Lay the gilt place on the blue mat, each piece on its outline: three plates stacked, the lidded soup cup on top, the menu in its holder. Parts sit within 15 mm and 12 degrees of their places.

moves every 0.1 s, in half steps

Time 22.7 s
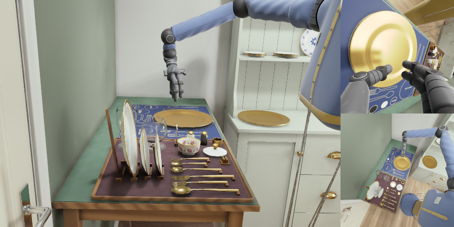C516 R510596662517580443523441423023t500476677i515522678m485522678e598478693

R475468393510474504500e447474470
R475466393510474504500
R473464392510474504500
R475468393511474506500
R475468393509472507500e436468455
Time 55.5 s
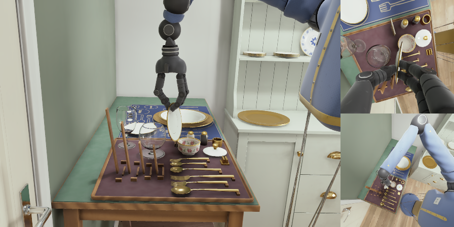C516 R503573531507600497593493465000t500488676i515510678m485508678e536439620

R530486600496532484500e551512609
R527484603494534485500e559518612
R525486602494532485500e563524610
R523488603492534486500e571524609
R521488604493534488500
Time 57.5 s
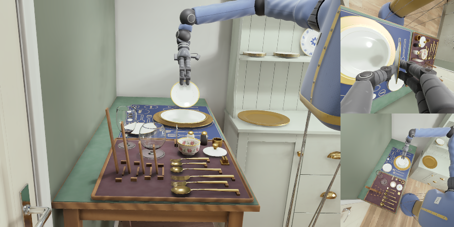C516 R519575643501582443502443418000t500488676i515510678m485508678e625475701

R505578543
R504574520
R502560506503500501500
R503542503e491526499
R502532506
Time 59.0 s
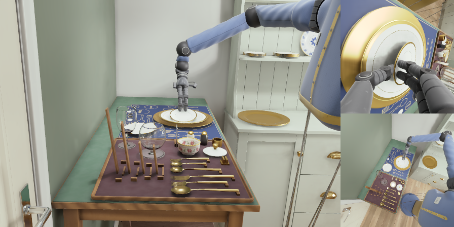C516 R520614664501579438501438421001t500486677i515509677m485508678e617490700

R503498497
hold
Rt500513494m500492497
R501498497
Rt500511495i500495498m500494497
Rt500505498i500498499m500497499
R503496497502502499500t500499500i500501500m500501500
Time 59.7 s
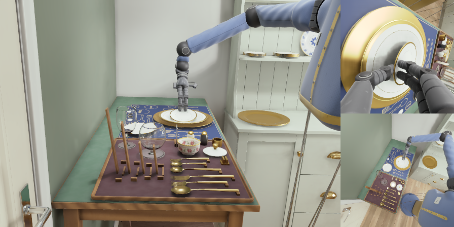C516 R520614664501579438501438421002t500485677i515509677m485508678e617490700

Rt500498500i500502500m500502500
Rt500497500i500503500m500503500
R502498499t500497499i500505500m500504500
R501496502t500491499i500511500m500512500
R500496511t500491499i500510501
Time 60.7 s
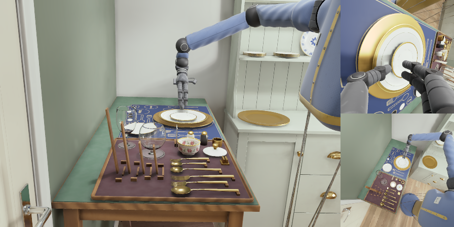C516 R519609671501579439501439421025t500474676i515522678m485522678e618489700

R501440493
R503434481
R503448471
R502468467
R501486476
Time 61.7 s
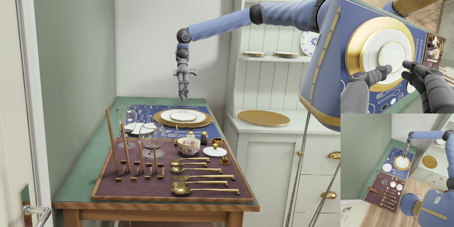C516 R520596665501579439501439421023t500476676i515522678m485522678e622486701

R502498452t500489500i500512500m500512500
R503498423t500481500i500520500m500520500e498504501
R505498403t500475500i500525500m500525500e498502501
R505498392t500473500i500528500m500528500e496504500
R504500390t500473500i500527500m500527500
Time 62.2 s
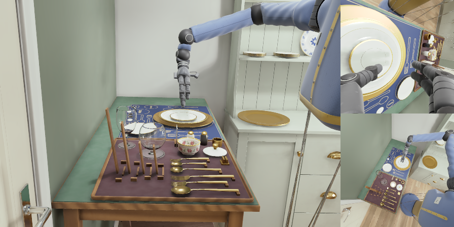C516 R520597642502579439501439421083t500446677i515552679m485552678e623487701

R505500392501502502500t500482500
R506498389503504501500
R506498389509510501500e487504499
R506498389516516502500e482498494
R505496387522520500500e466498490
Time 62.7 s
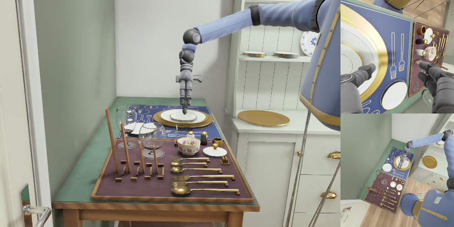C516 R520598613496585447494447415110t500433677i515566678m485565678e619488701

R505496387523522499500e449498486
R505498387523522497500e427492474
R505498387523522497500e411488468
R504498390523522497500e395486455
R504498390524522495500e379498442
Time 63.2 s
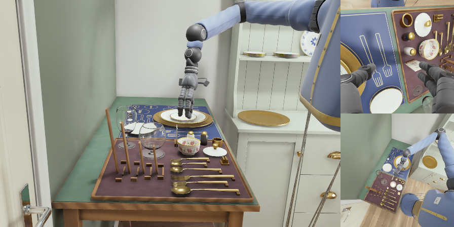C516 R520598584491594468473467409110t500433677i515566678m485566678e596485692

R504496394521520493500e374498431
R505500403521518493500e375492422
R504500410519518494500e379484411
R504504410518518492500e382488404
R503504412518518491500e387486393
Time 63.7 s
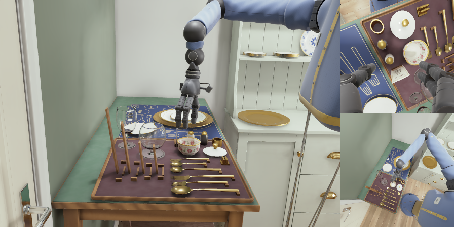C516 R520599558494599487456486412110t500433677i515566678m485566678e560482669

R503504412516516491500
R503508412516516491500
R504516425514514492500e421492392
R502518443511510495500e443486413
R502512469506506498500e472498453
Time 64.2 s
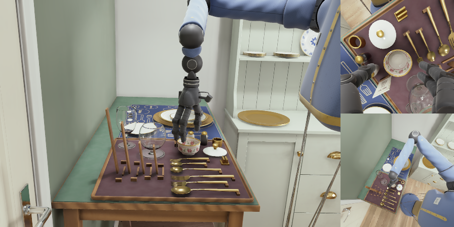C516 R520603540500600500444500417110t500433677i515566678m485566678e536479640

R504504488e493504488
hold
hold
hold
hold
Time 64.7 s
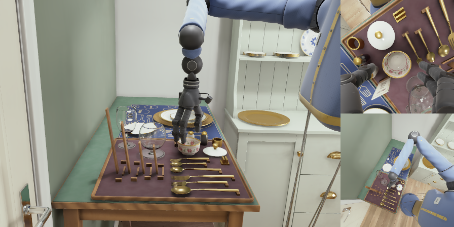C516 R520604539500600500444500417110t500433677i515566678m485566678e534479638

hold
R502520499t500504500i500499500m500499500
R502540499t500508500i500496500m500495500
R502544499t500507500
R501534497501500502500t500503500i500496500m500495500
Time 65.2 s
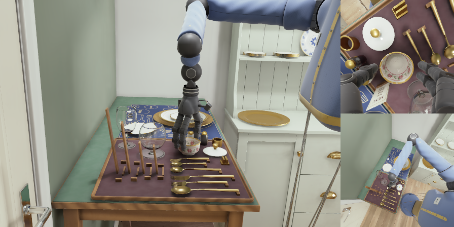C516 R520612540501600500444500417100t500440677i515563678m485562678e534484637

R503522497i500496500m500495500
R502510495i500496500m500495500
R503504497t500501500i500496500m500495500
Rt500503500i500496500m500495500
Ri500496500m500495500
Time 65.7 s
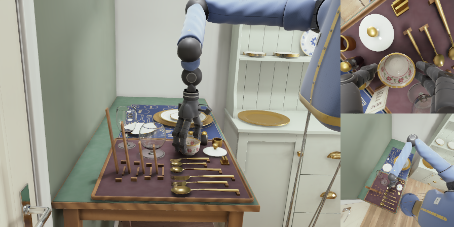C516 R520614539500600500444500417093t500441677i515557678m485555678e533487637

Rt500503500i500496500m500495500
Rt500503500i500496500m500495500
Rt500503500i500495500m500495500
Rt500503500i500495500m500495500
Rt500505500i500495500m500495500
Rt500505500i500495500m500495500
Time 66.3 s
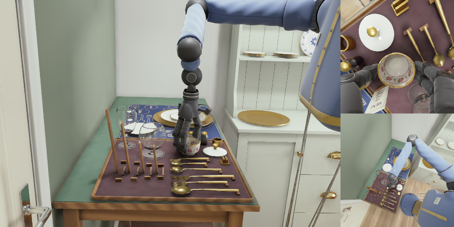C516 R520614539500600500444500417081t500445677i515550678m485548678e533487637

Rt500499500i500495500m500501500
Rt500499500i500495500
Rt500501500i500500499m500499500
Rt500506500i500499500m500496500
Rt500509500i500497500m500494500
Rt500510499i500494499m500493499
hold
Ri500493499m500492499
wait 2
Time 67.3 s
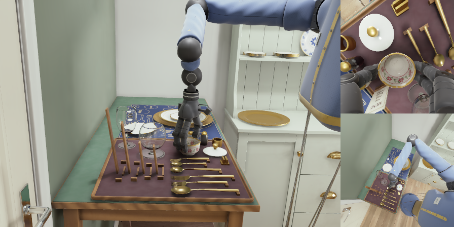C516 R520614539500600500444500417078t500447676i515547678m485548678e533487637

R501484497
R501470497
R503456497e506466508
R503446497
R501450497
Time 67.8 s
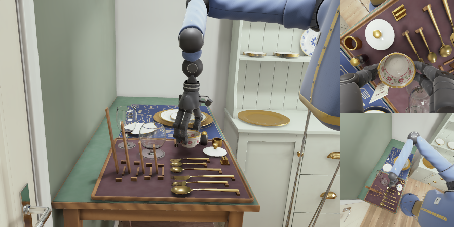C516 R520605539499600500444500417078t500447676i515547678m485548678e534480637

R502464499
R502480499
R501492497
hold
hold
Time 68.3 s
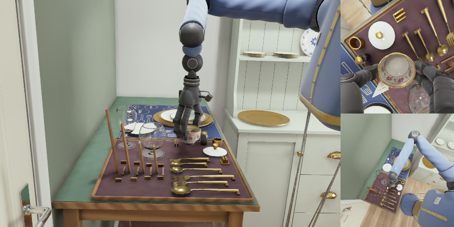C516 R520602539500600500444500417078t500447676i515547678m485548678e535478638

hold
R503476501e506464500
R502452510e514426503
R501436539e535428533
R500434567e556450568
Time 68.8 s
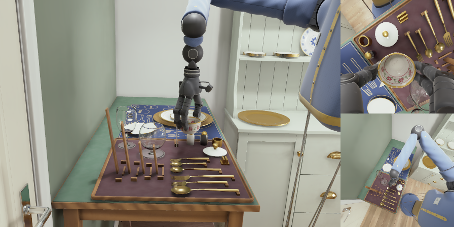C516 R520592545499600500444500417078t500447676i515547678m485548678e538466640

R500454593e570474590
R499474607e575490592
R501494608e575502588
R500502604e576508584
R500510604e576516579
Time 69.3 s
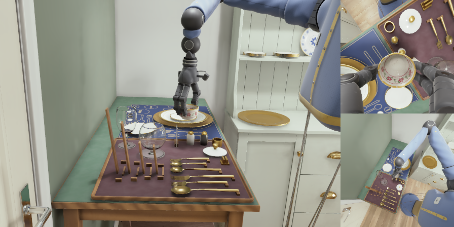C516 R520589575500600499444499417078t500447676i515547678m485548678e558462663

R500514604e575518573
R500516606e575520566
R499516607e575520562
R499516607e576522558
R500516606e576522553
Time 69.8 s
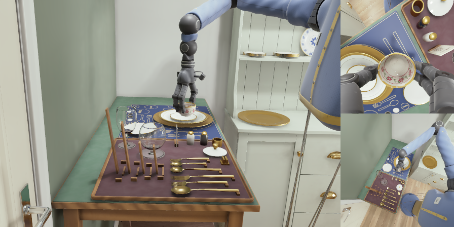C516 R520594605500600500444500417078t500447676i515547678m485548678e579467681

R500516606
R500518604
R500520606
R500520604
R500524604
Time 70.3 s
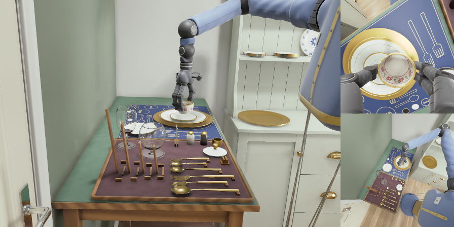C516 R520600634500600500444500417078t500447676i515547678m485548678e599474693

R500528600
R500534580
R501538556e519518509
R500532526e503514503
R500522506e498510501
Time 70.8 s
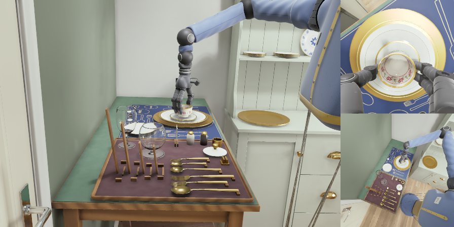C516 R520610651500600500444500417078t500447676i515547678m485548678e607479696

hold
R503498497
hold
hold
hold
Rt500506500i500495500m500494500
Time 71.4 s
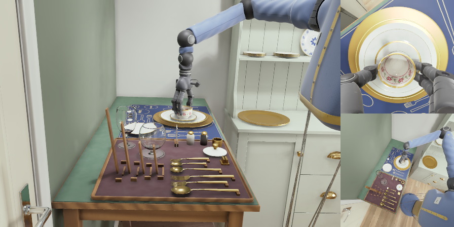C516 R520611651500600500444500417078t500447676i515547678m485548678e607480696

R501496497500502500500t500502500i500498500m500498500
Rt500499500i500501500m500501500
R501492497t500498500i500502500m500502500
R501480497t500497500i500504500m500504500
R503468497500498500500t500496500i500505500m500504500
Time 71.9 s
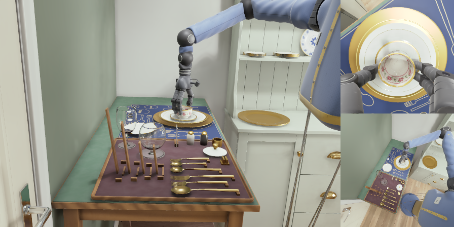C516 R520610651500600500443500418083t500444676i515550678m485550678e607479697

R502450495t500489500i500513500m500513500
R503438492t500491500i500511500m500510500
R504448483t500496500i500508500
R506466478e497486497
R504484483
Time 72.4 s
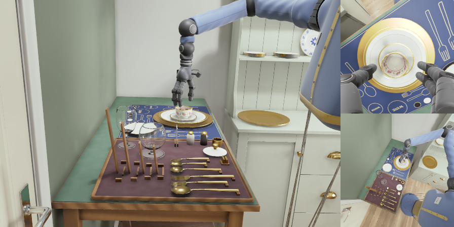C516 R521598648499600500444500417103t500436676i515561678m485561678e610475697

R501492493
hold
hold
R508488482t500512500i500492500m500492500
R512480461t500515500i500488500m500488500
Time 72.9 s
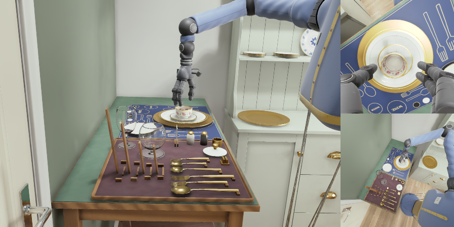C516 R521597646500600500444500417099t500438677i515560678m485560678e609475697

R517482432i500488500m500488500
R524490410t500506500i500488500m500488500e469492487
R529496397t500505500i500488500m500488500e457490481
R528498395t500510500i500488500m500488500
R528502395t500511500i500488500m500488500
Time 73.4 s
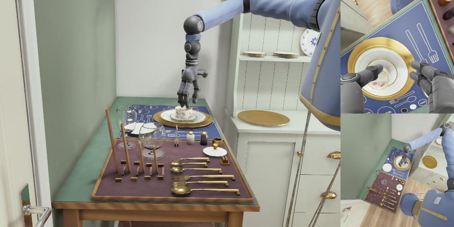C516 R527595623499600501444500417065t500454677i515542678m485542678e599472692

R529506397t500512500i500488500m500488500
R529506397t500512500i500495500m500495500e439498469
R528506395t500505500i500494500m500495500e432496461
R527506393t500505500i500496500m500496500e428500456
R528506395t500502499i500496499m500496499e429506454
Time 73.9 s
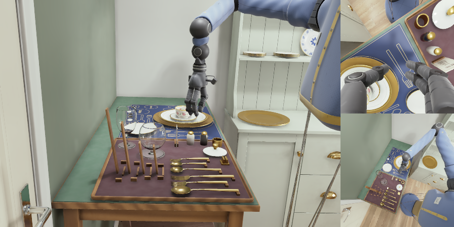C516 R533597595500600501444500417040t500468677i515530678m485531678e579471682

R529506397t500502500i500498500m500498500e430506451
R529506397t500503499i500498499m500498499e427508444
R528506395t500499500i500501500m500501500e421510433
R528508395t500500501i500500501m500500501e421512429
R527512398i500501501m500500501e425516423
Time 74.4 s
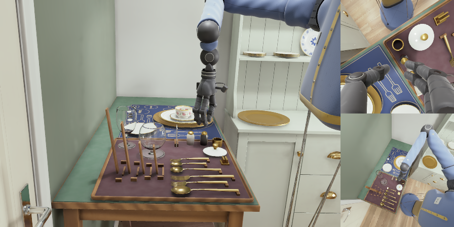C516 R540600567500600501444500417037t500470676i515529678m485529678e555472663

R528512400e429518421
R528514400e429522412
R526518405
R521524426
R514522451
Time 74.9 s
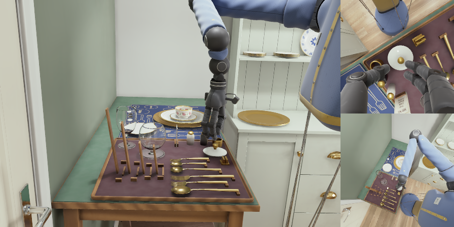C516 R546605542500600501444500417036t500470677i515529679m485528678e536478640

R508514477
hold
hold
hold
hold
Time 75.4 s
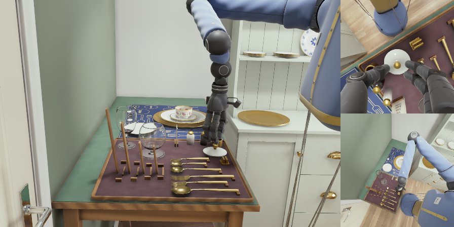C516 R547607540500600500444500417036t500470677i515529679m485528678e534480637

hold
hold
R501514497t500506500i500494500m500494500
R501528497
R501532497t500506500i500494500m500494500
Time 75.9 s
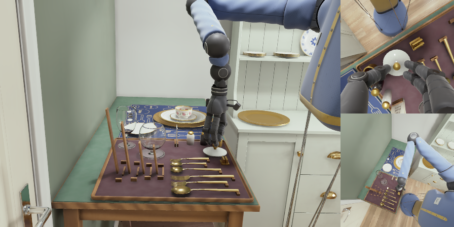C516 R547610540500600500444500417029t500474677i515525679m485525679e533483637

R501528497t500506499i500494499m500494499e498520496
R501518497t500506500i500494500m500494500e501510502
R501508497t500506500i500494500m500494500e500508504
Rt500499500i500495500m500495500e505510507
R501500497500500500500t500498500i500494500m500494500
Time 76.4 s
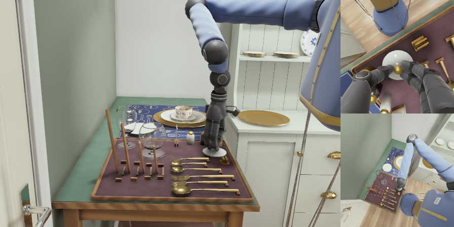C516 R546615540500600500444500417014t500480677i515517678m485517678e533486636

R501498497i500494500m500494500
Ri500494500m500494500
Rt500503499i500498499m500498499
Rt500507498i500497498m500497498
Rt500510496i500496497m500496497
Rt500510496i500495497m500495497
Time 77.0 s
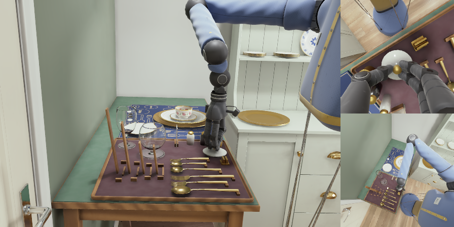C516 R546615540500600500444500417011t500480677i515513678m485513678e533486636

Ri500494498m500494498
Rm500493498
Ri500493498
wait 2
R501486497
R501472497
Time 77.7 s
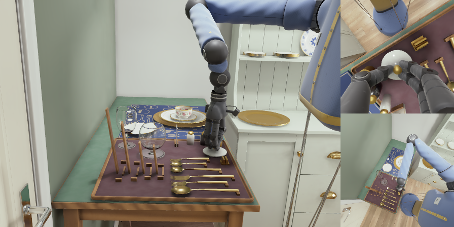C516 R546615540500600500444500417010t500480676i515513678m485513678e533486636

R501456497
R503446497
R503452497
R501466497e508468508
R501482497e505482502
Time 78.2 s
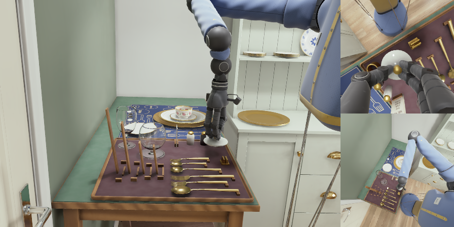C516 R546603540500600500444500417010t500480676i515513678m485513678e534477637

R501492497
hold
hold
hold
R501480508
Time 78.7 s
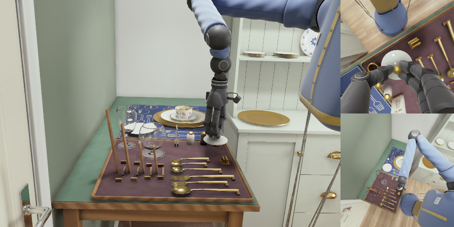C516 R546603540500600500444500417010t500480676i515513678m485513678e534476637

R495464524
R488458555
R482460583
R476466599e587474607
R475474601e590480597
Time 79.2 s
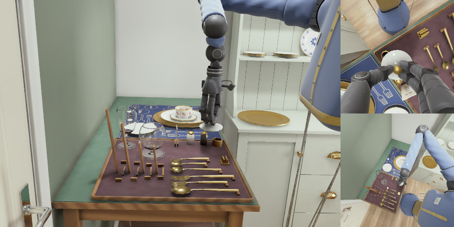C516 R542593557500600499444500417010t500480676i515513678m485513678e549468656

R473480602e592490592
R474484599e591498584
R474486599e590502576
R475488601e593504572
R475488601e589508563
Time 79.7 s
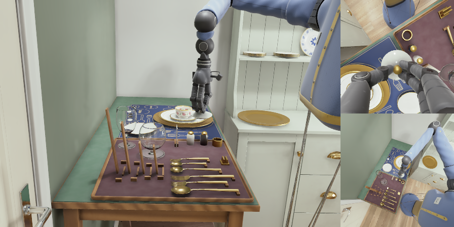C516 R535590586500600499444500417010t500480676i515513678m485513678e575467678

R477488601e586508557
R475490601e581508549
R473492602e573512541
R473494602e570512538
R473498602e563514532
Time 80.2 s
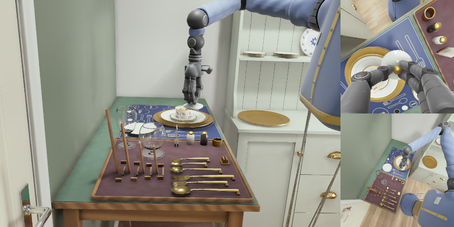C516 R528588615500600499444500417010t500480676i515513678m485513678e596469691

R475502601e556514527
R475506601e548516521
R475514601e543516519
R477524596
R482536572
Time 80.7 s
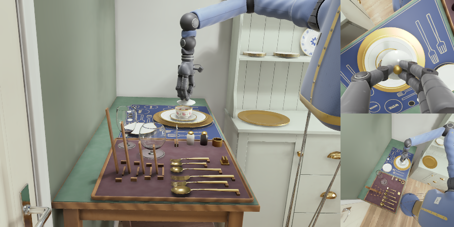C516 R522592643500600499444500417010t500480676i515513678m485513678e609473696

R487542547
R493536520
R501522502
R503508497
hold
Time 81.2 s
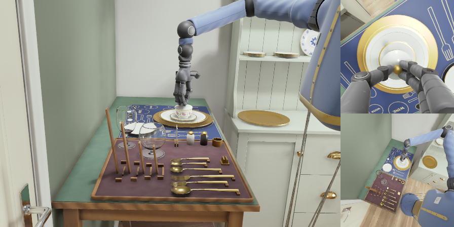C516 R520601650500600500444500417010t500480676i515513678m485513678e609477697

hold
hold
R501498497500502500500t500506498i500495498m500495498
Rt500502499i500498499m500498499
R500496496t500499500i500501500m500501500
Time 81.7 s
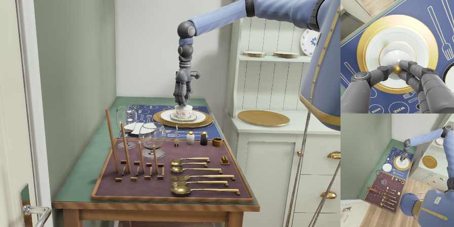C516 R520601650500600500443500418010t500480676i515513678m485513678e609477697

R502492495t500498500i500502500m500502500
R503480497t500497500i500504500m500504500
R501468497t500496500i500505500m500505500
R502452495500498500500t500492500i500510500m500511500e506482500
R503442492t500495500m500509500e509476501
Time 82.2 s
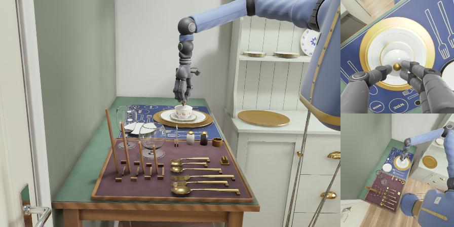C516 R520595650500600500444500417022t500475676i515519678m485519678e610474697

R502450484t500499500
R502468478
R502484484
hold
hold
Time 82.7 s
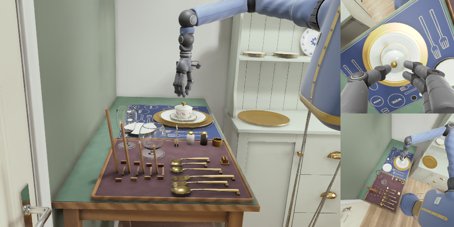C516 R520588647500600500444500417029t500473676i515525678m485525678e610471697

hold
Rt500491504i500509503m500509503
Rt500473507i500526505m500527505
Rt500448504i500549504m500549504
Rt500446497i500552498m500551498
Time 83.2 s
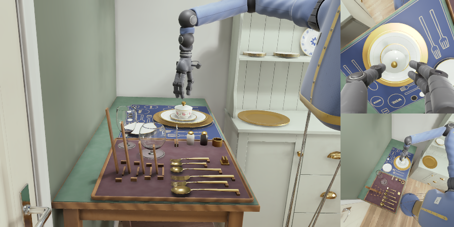C516 R520588647500600500444500417077t500449683i515548684m485549684e610471697

Rt500460494m500537496
Rt500480494i500523494m500523494
Rt500492497
Rm500506498
R501494497t500503500i500496500m500497500
